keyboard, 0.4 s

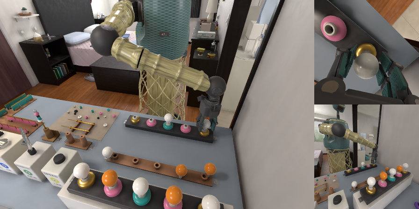R 242 577 576, 1 100 1, 99 -1 14, 54. Camera 656, 0 61 79, 100 1 0

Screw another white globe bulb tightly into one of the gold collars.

> q41
